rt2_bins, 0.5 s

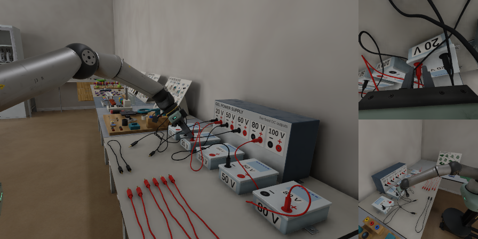R 783 199 76, 47 -40 -79, 62 78 -3, 19. Base. Camera 236 -508 375, 55 80 -25, 83 -56 3

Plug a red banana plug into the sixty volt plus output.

0 125 129 133 129 128 128 212 128 128 128
